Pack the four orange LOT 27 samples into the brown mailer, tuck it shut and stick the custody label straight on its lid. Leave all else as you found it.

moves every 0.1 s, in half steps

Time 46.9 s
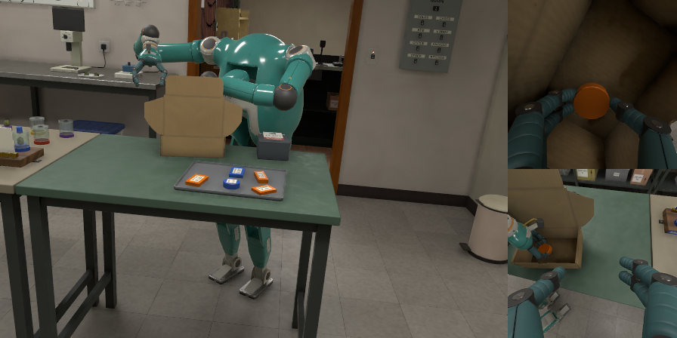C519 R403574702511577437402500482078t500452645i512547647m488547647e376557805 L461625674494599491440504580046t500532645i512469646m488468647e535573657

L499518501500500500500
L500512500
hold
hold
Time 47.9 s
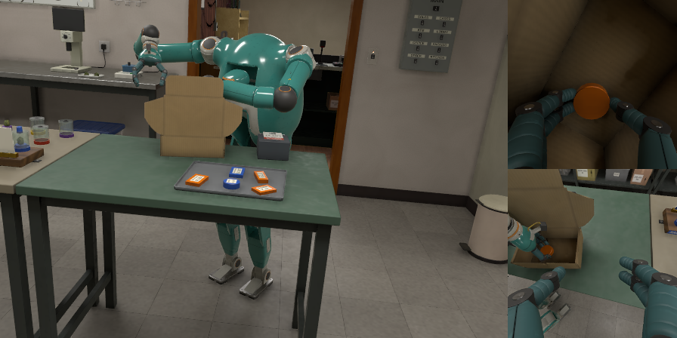C519 R403574702512577437402500482078t500452645i512547647m488547647e376557805 L461628674494599491440504580046t500532645i512469646m488468647e535575657

L500504500
hold
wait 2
Lt500495499i500504499m500504499
L500500500t500501500i500501500m500501500
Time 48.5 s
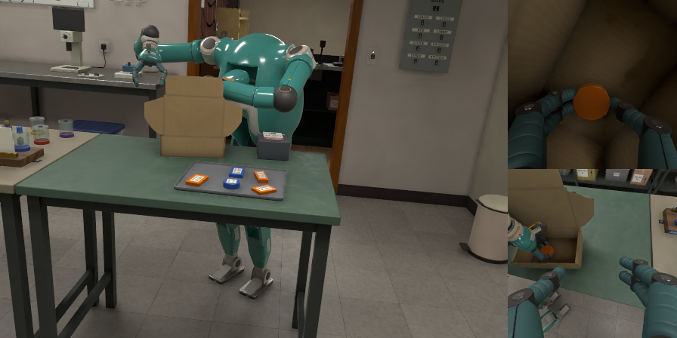C519 R403574702512577437402500482078t500452645i512547647m488547647e376557805 L461628674494599491440504580047t500532645i512469646m488468646e535575657

L500498500t500502500i500499500m500499500
L500496500t500503500i500497500m500497500
L500490500t500503500i500496500m500496500
L501480501t500505500i500494500m500494500
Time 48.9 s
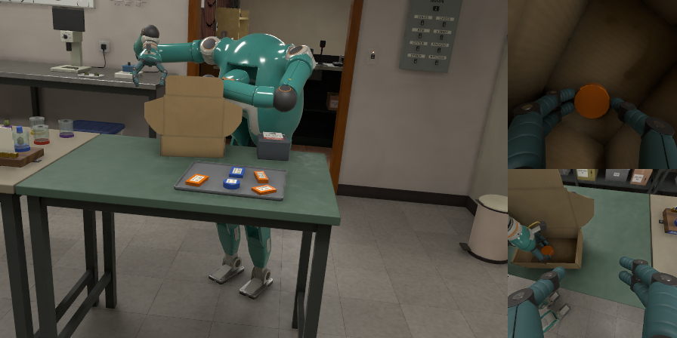C519 R403574702512577437402500482078t500452645i512547647m488547647e376557805 L461627674494599491441504580053t500536645i512466646m488465646e535575657

L505456507503498505500m500496500
L513430512507496514500t500501500i500498500m500499500
L531410519509496526500m500501500
L553406525512494535500
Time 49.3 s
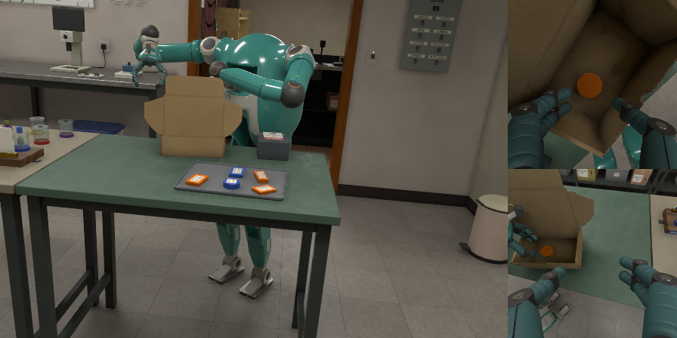C519 R403574702512577437402500482078t500452645i512547647m488547647e376557805 L465611678480598495439492579058t500538645i512463646m488463647e542570654

L578422521515494535500e623494491
L599444512513496530500
L612472497511498521500
L616492480508500512500
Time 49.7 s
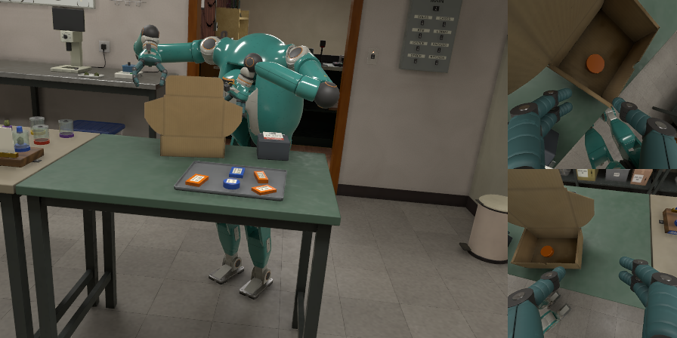C519 R403574702512577437402500482078t500452645i512547647m488547647e376557805 L483600680462593502440474576058t500538645i512463646m488463647e573568655

L612508460504502504500
L603518444501504499500
L585524425496502496500
L564524407491498495500
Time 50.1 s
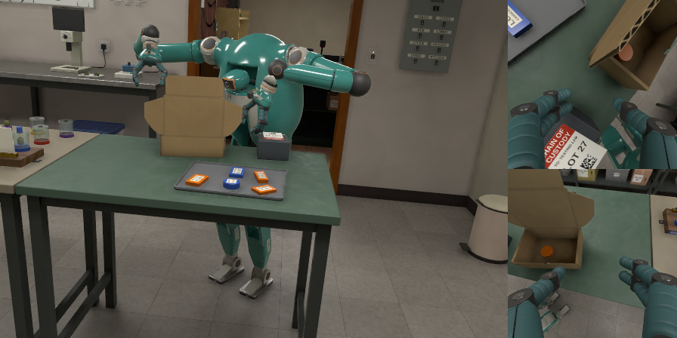C519 R403574702512577437402500482078t500452645i512547647m488547647e376557805 L507604666462592502441474577058t500538645i512463646m488463647e602557666

L537520391487496494500
L513516383484494494500
L487514382484492494500
L469512384484490497500
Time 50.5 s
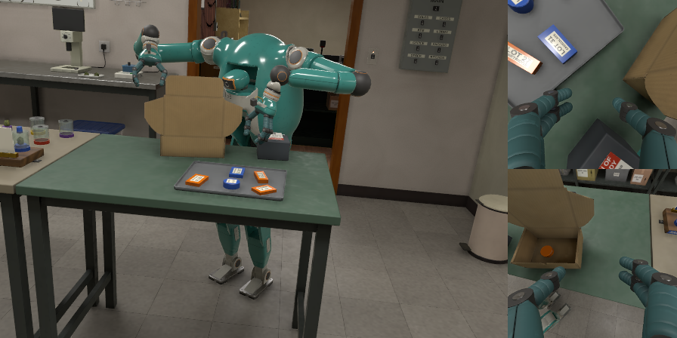C519 R403574702511577437402500482078t500452645i512547647m488547647e376557805 L508607640465593490437484576058t500538645i512463646m488463647e602557666

L453510387481488497500
L442510390481484497500
L431510397483482495500
L423512403483480495500
